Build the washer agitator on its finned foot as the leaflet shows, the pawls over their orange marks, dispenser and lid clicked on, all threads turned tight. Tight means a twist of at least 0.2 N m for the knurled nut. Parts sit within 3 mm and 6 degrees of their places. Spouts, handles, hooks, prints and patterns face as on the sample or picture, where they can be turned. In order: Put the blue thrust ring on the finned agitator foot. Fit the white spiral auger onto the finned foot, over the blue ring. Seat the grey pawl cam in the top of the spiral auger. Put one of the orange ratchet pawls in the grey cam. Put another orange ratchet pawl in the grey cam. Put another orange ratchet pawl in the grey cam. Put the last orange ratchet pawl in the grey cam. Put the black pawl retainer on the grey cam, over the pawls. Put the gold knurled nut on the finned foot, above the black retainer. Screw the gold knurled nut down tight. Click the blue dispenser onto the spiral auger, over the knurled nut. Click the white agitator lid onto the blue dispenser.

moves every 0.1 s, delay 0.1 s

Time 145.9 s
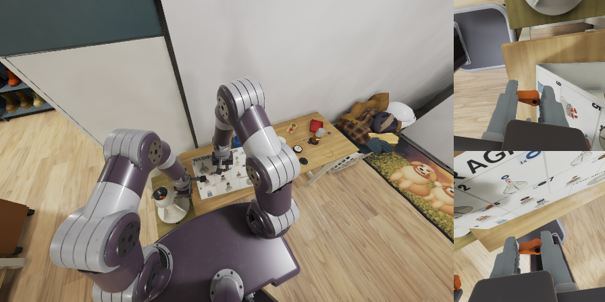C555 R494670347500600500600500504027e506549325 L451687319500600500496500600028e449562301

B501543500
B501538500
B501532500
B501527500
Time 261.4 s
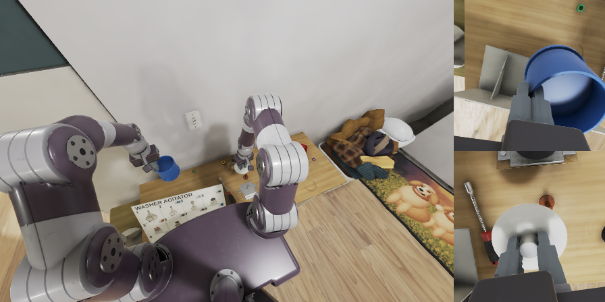C555 R516685358501600501588499547021e520563334 L419645334500600500593500536004e432541283

R456474483499496501500
R456473484499496501500
R456473485499496501500
R455474487500496501500
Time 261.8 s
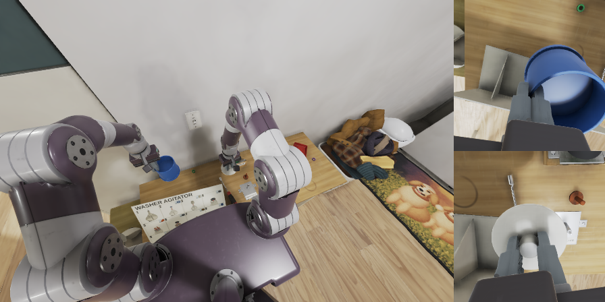C555 R497674351501600500586499552021e509554324 L419645334500600500593500536004e432541283

R454474489500496501500
R454474490499496501500
R456476492499496501500
R459478494499497501500
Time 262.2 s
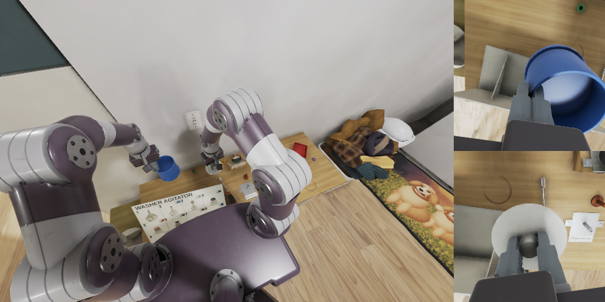C555 R477663347501600500582499557021e502549316 L419645334500600500593500536004e432541283

R469482496499497501500
R479487497500498501500
R489493498
hold
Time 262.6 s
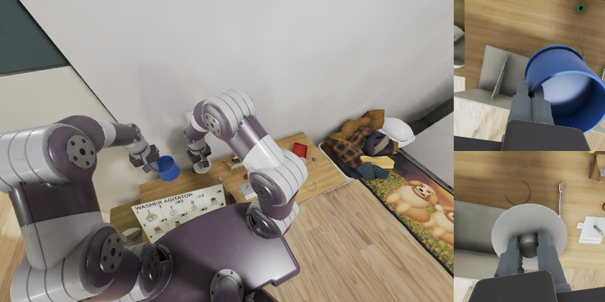C555 R467657346500600500581500559021e499548313 L419645334500600500593500536004e433541283

hold
hold
hold
B499500500
B492500500
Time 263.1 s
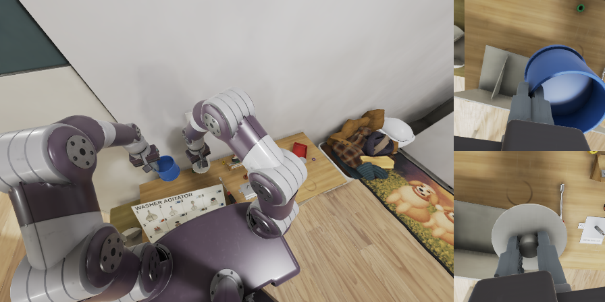C555 R467657346500600500581500559021e499548313 L419645334500600500593500536004e432541283

B478500500
B463500500
B452501500
B446501500
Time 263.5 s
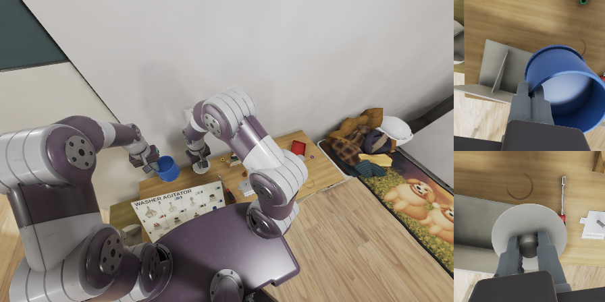C555 R468658344500600500581500559021e501547307 L420645332501600500593500536004e435541276

B446501500
B452500500
B463500500
B478500500
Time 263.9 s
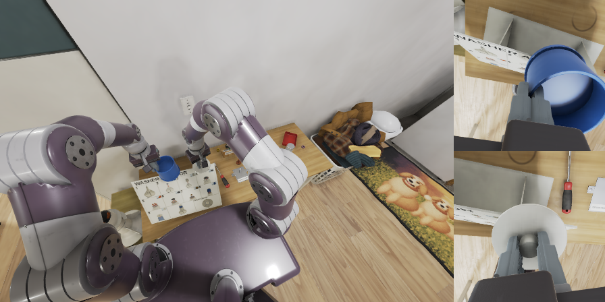C555 R467657347500600501581500559021e498548314 L419644335500600500593499536004e432541284

B493501500
B500506500
B501515500
B501524499
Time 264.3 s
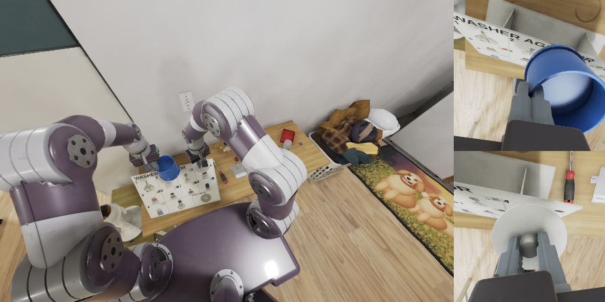C555 R467658346499600500581501559021e496548312 L419645334500600500593500536004e430541282

B500533499
B500541500
B500548500
B500554499
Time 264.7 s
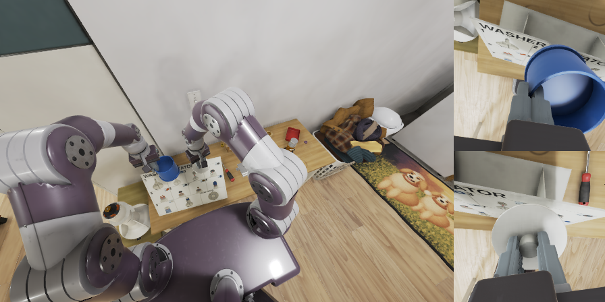C555 R467657346500600500581500559021e495548313 L419645334500600500593500536004e429541282

B500559498
B501563499
B501566499
R499499498 B500567499
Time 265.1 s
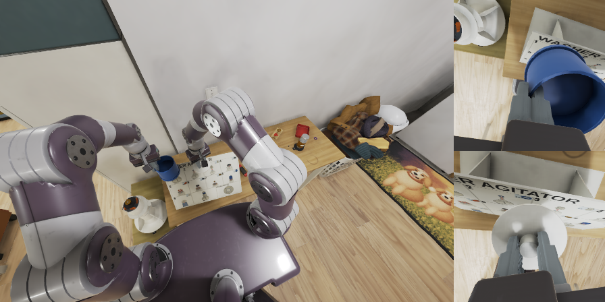C555 R467657346500600500581500559021e494548312 L419645334500600500593500536004e428541281

B500566499
B500564499
B500562499
B501559499
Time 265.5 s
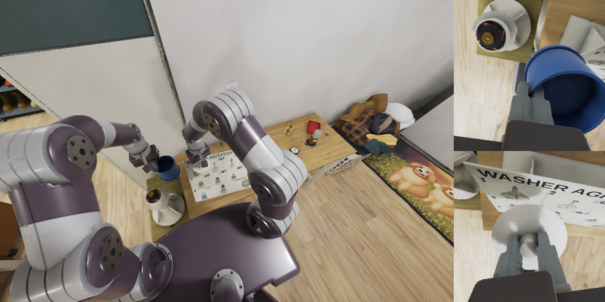C555 R467657347500600500581500559021e496548313 L420645334501600500593499536004e430541282

B501553499
B500546499
B500540500
B500532500
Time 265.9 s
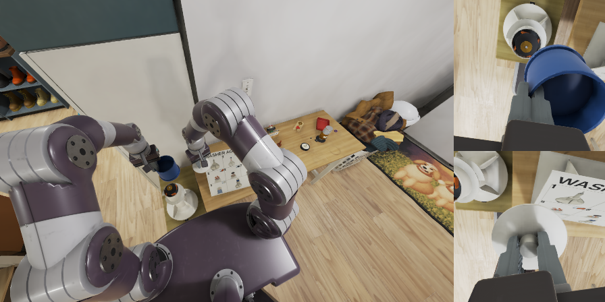C555 R468658347500600500581500559021e498548313 L420645334501600500593499536004e432541283

B500523500
B500513500
hold
hold
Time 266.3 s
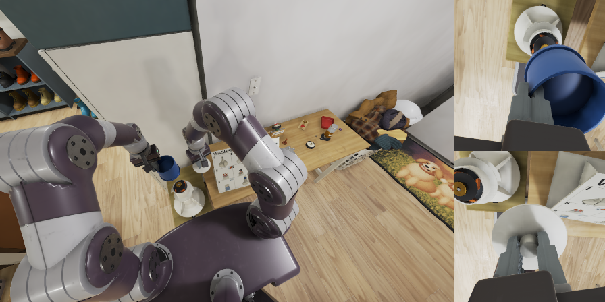C555 R468657347500600500581500559021e500548314 L420645334501600500593499536004e434541284

hold
hold
hold
hold
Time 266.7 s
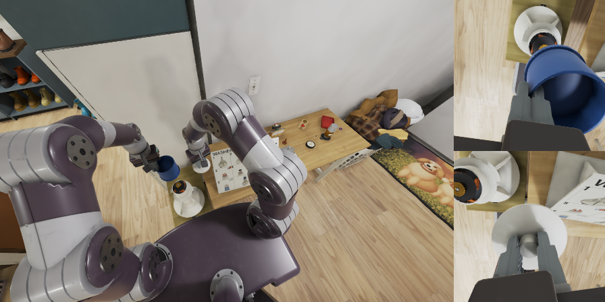C555 R467657346500600500581500559021e498548313 L419645334500600500593500536004e432541283

hold
hold
L502500499
L501506499
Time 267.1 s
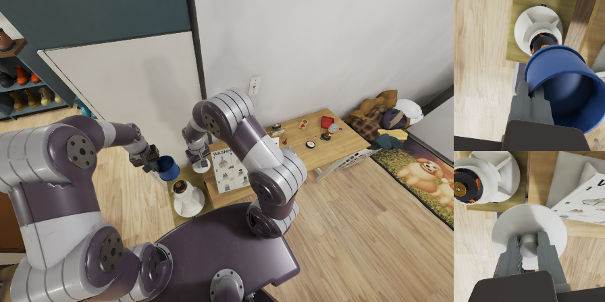C555 R467657346500600500581500559021e499548314 L419645334501600500593500536004e432541283

L500514499
L500525498
L500534498
L500540498
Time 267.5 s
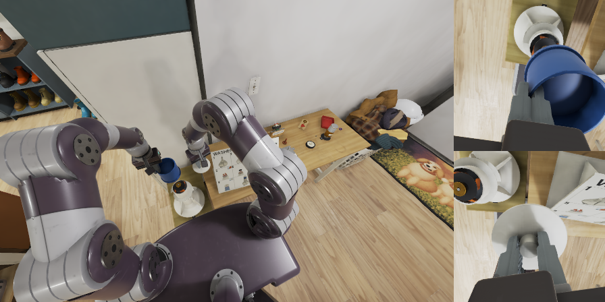C555 R467657346500600500581500559021e498548314 L419654334501600500593500536004e431546289

L500543498
L500541498
L501537498501500501500
L501528498
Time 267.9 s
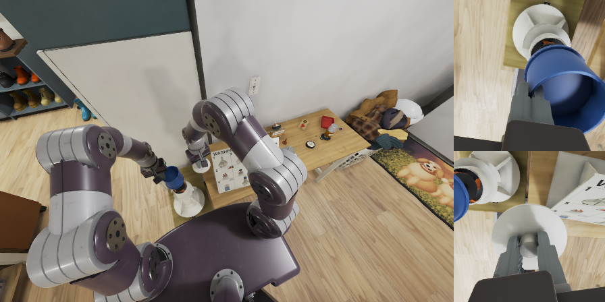C555 R467657346500600500581500559021e499548313 L419673333500600499593500536004e428557298

L501517498
L501508498
hold
hold
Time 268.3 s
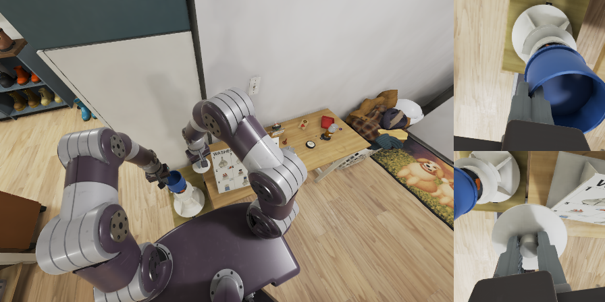C555 R467657346500600500581500559021e499548313 L419680333500600500593500536004e428561300

L500499499
L500500499
L501504500
L502509501
L503515502
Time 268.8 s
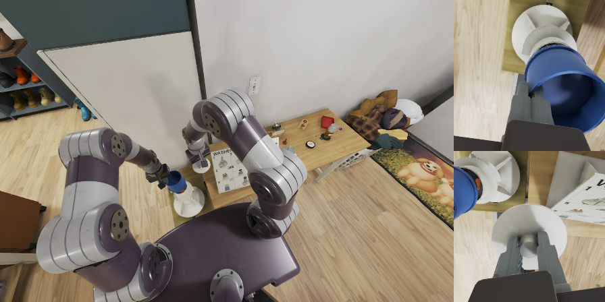C555 R467657346500600500581500559021e498548313 L419681333500600500593500536004e428563302

L502519501
L501517500
L501512499
L501506499
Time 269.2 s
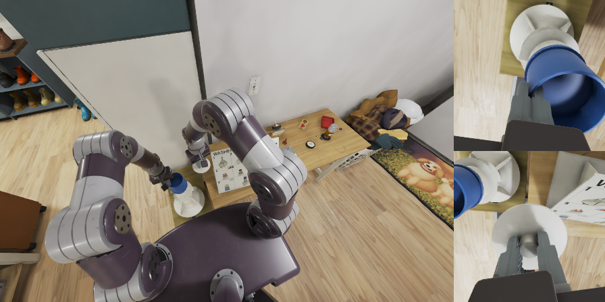C555 R467658346500600500581500559021e499548313 L420689333500600500593500536004e427569305

hold
hold
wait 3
L501498500
hold
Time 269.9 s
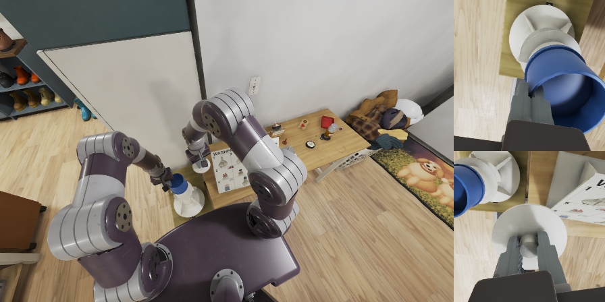C555 R467657346500600500581500559021e499548313 L420690334500600500593500536004e427569305

L501499499
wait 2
L501500499
L501501498
L501502498
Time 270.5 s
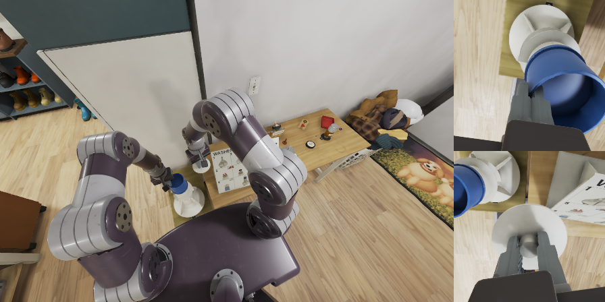C555 R467657346500600500581500559021e499548313 L420690334500600500593500536004e427569305

L501503499
L501504499
L501504499
hold
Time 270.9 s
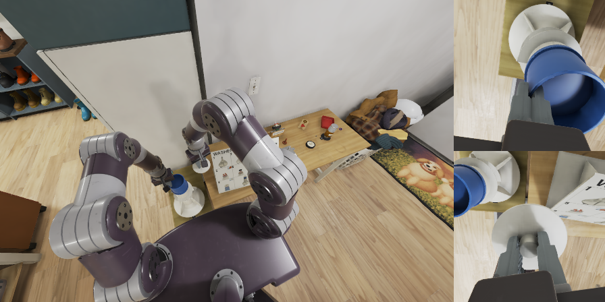C555 R467657346500600500581500559021e499548313 L420692333500600500593500536004e427571306

L501500499
hold
hold
L500500499500500500514
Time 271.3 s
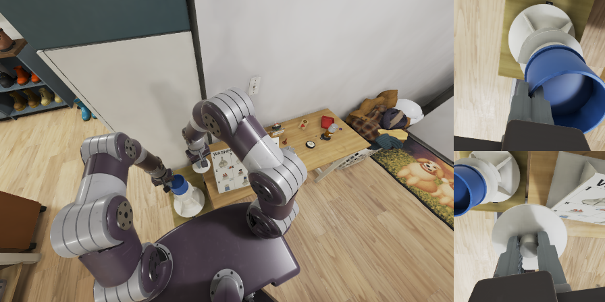C555 R467657346500600500581500559021e498548313 L420693333500600500593500536004e427571306

hold
hold
hold
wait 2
L501494499
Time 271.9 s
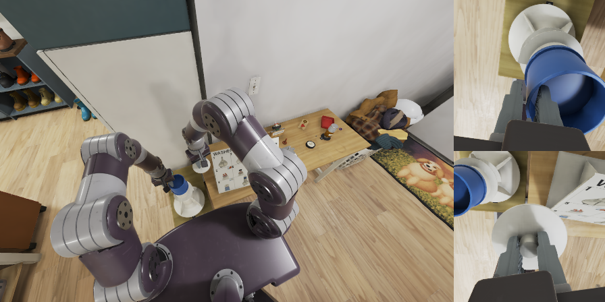C555 R467657346500600500581500559021e498548313 L420693333500600500593500536018e427571306

L501486499
L501479499
L502476500
L508480502
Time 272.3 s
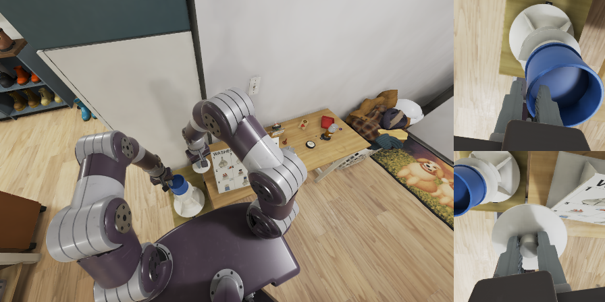C555 R467658346500600500581500559021e499548313 L420686333500600500593500536018e428565303

L516489506
L520497508
L521502508
L516510506
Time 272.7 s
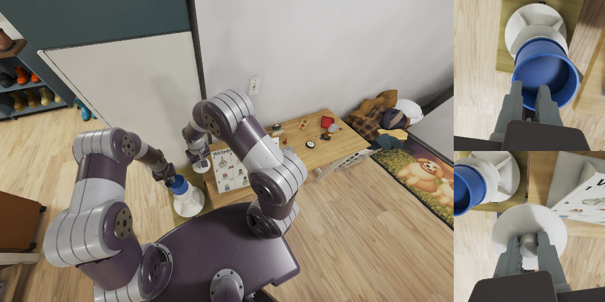C555 R467657346500600500581500559021e498548314 L427683336500600500593500536018e433564304

L507520502
L502525500
L500524499
L500519499
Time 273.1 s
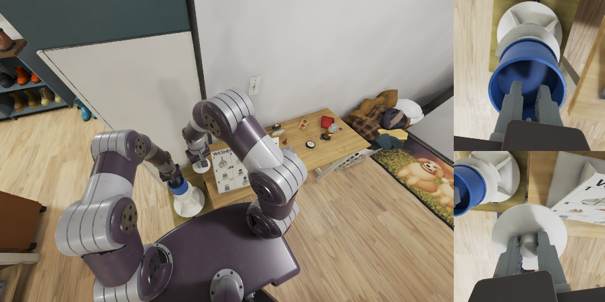C555 R467657346500600500581500559021e498548313 L430692337500600500593500536018e434572308

L501512499
L501508499
L500507499
L500508499
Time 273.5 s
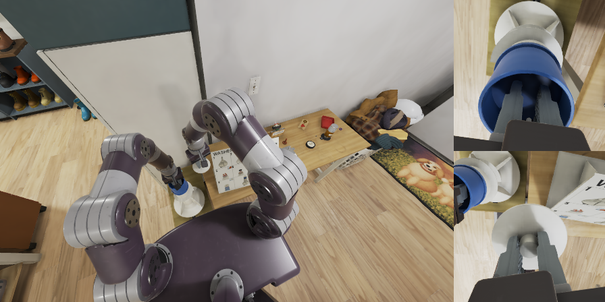C555 R467657346500600500581500559021e498548313 L430697338500600500593500536018e433575310

L500511499
L500512498
hold
hold
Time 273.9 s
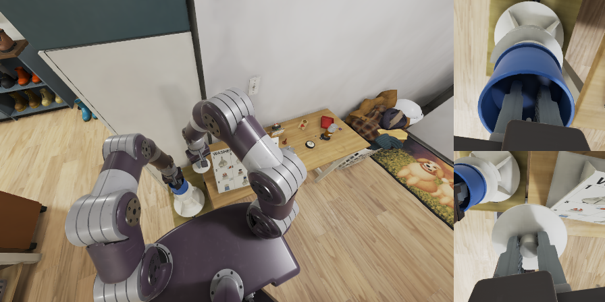C555 R467658347500600500581500559021e498548315 L429697339500600500593500536018e433576311

hold
L500511498
L500507498
L500499498
L500485498
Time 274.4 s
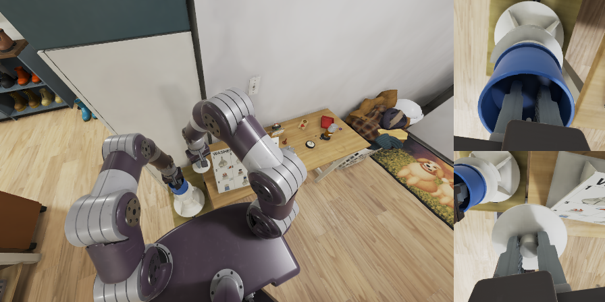C555 R467657347500600500581500559021e498548314 L430697338500600500593500536018e433575310

L500470498
L498466496
L494470494
L485480491
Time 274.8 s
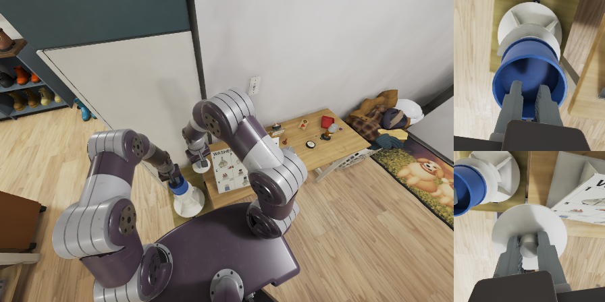C555 R467657346500600500581500559021e498548313 L428684337500600501593500536018e433565304

L476491487
L466498482
R498500499 L460502478
R492503496 L459508476
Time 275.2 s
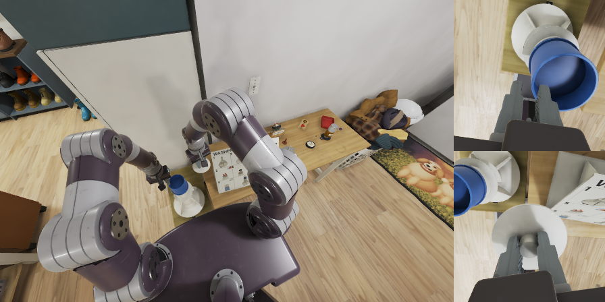C555 R467658346500600500581500559021e498548313 L414683329501600500593499536018e424562300

R483507494 L461515477
R470512492 L463522479
R460517490 L464526480
R455520489 L466526481
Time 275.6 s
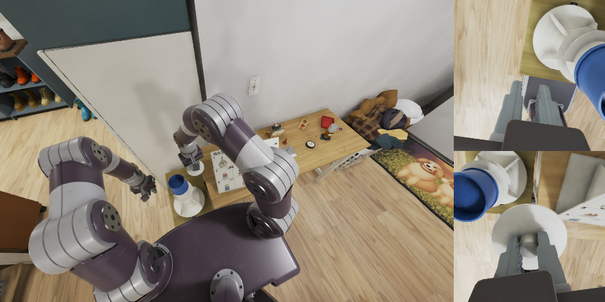C555 R454663344501600500581499559021e489554314 L398692321501600500593499536018e410569298

R453521488 L469524482
R455521488 L477518486
R459520489 L486511490
R471518492 L494505495
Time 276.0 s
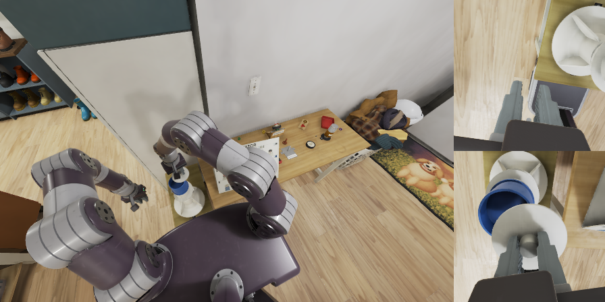C555 R435672339501600500581499559021e476567314 L387700315501600500593499536018e402577296

R484516495
R494509497 L501499500
R499502499
hold
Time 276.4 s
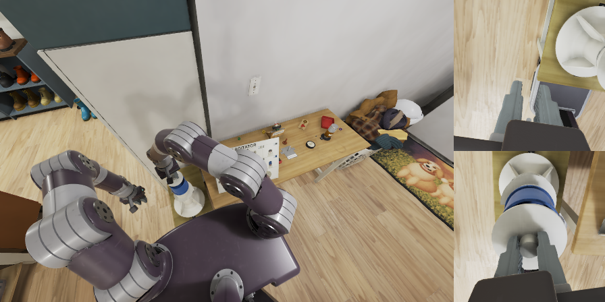C555 R430677338500600500581500559021e473571313 L387701315500600500593499536018e401577296

hold
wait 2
R503499500
hold
hold
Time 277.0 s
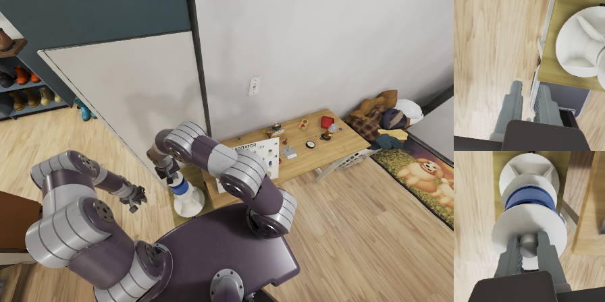C555 R430677338500600500581500559021e473571313 L387701315500600500593499536018e402577296

hold
R503506498
R504513497
R503513498
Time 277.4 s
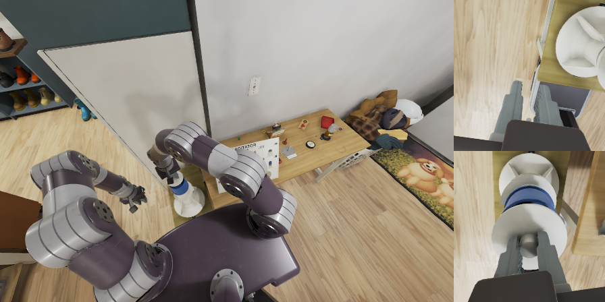C555 R430679338500600500581500559021e472573314 L387701315500600500593499536018e401577296

R502509499501500501500
R501507499
R501506499
hold
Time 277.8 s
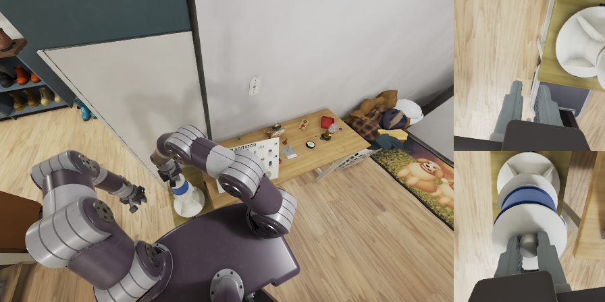C555 R431684338499600501581500559021e471576314 L387701315500600500593500536018e401577296

hold
hold
R502502499
R502505499
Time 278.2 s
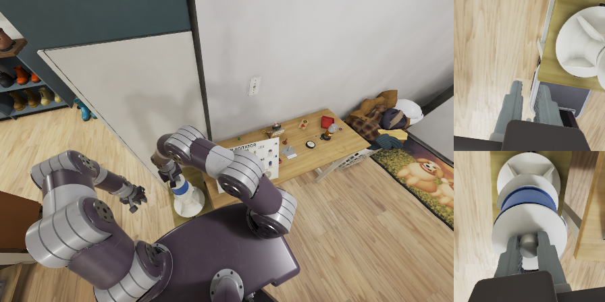C555 R431685338499600501581500559021e471576314 L387701315500600500593499536018e402577296

R502507499
R502508499
R503508499
hold
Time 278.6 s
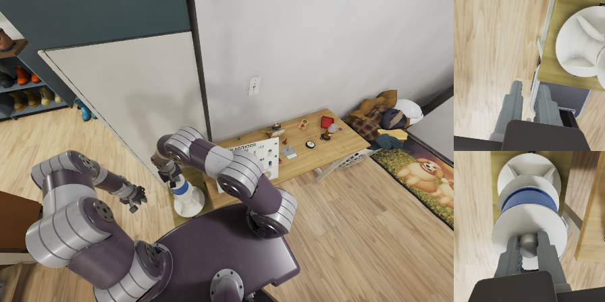C555 R430685338499600501581500559021e470577315 L386701315500600500593500536018e401577296

hold
hold
R503504499
R503502499500500500517
R503501499
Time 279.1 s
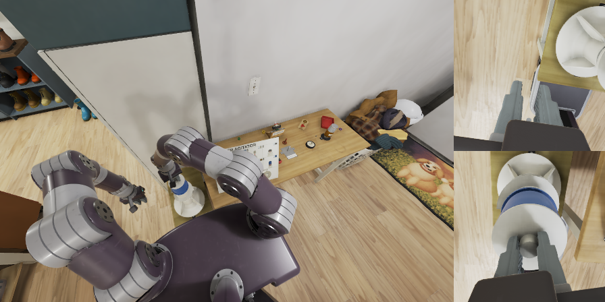C555 R430685338499600501581500559021e471577315 L386701315500600500593499536018e401577296

hold
hold
hold
hold
hold
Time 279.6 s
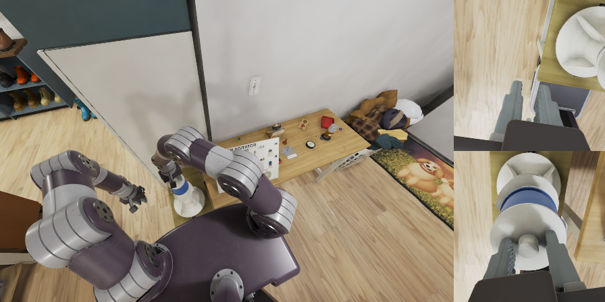C555 R431686338499600501581500559038e471577314 L387701315500600500593500536018e402577296

R502494499
R502488499
R501479500
R501471499
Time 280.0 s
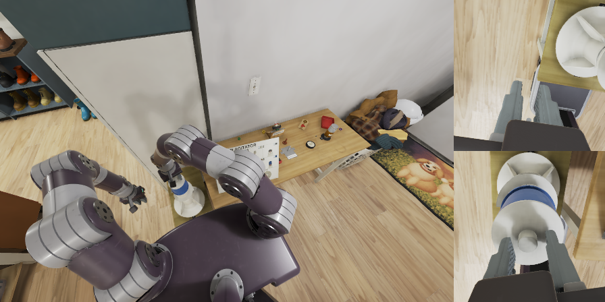C555 R431681338499600501581500559038e472573313 L387701315500600500593499536018e402577296

R505468497
R510468495
R516471491
R520477489
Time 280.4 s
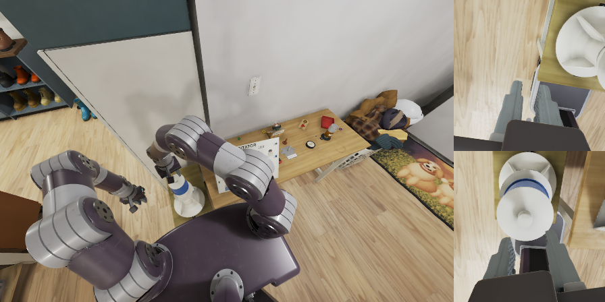C555 R435667335499600501581500559038e478562310 L387701315500600500593499536018e402577296

R519484490
R515489492
R508494495
hold
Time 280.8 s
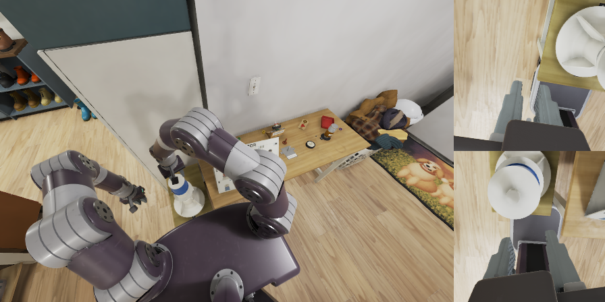C555 R440662332499600501581500559038e483556307 L386701315500600500593499536018e401577296

hold
hold
hold
hold
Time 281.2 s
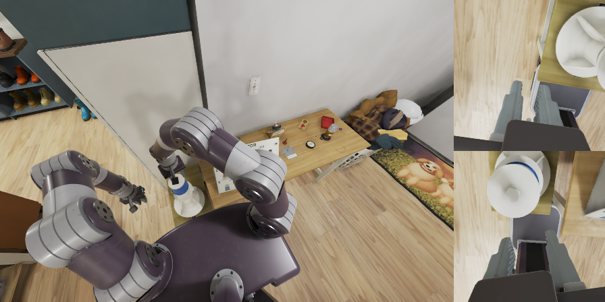C555 R440662332499600501581500559038e483556307 L386701315500600500593499536018e401577296

hold
hold
hold
hold
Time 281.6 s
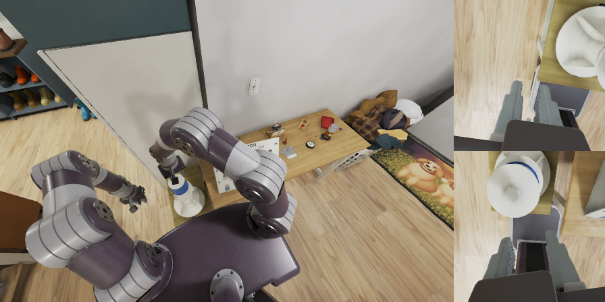C555 R440662332499600501581500559038e483556307 L386701315500600500593499536018e401577296

hold
hold
hold
hold
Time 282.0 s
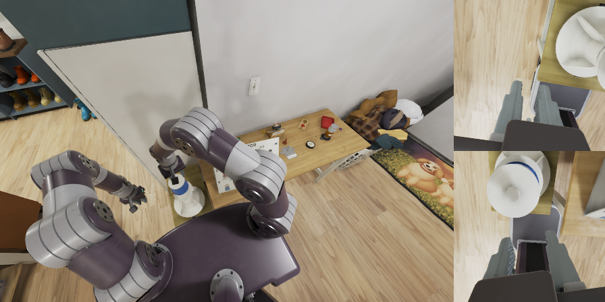C555 R440662332499600501581500559038e483556307 L386701315500600500593499536018e401577296

done
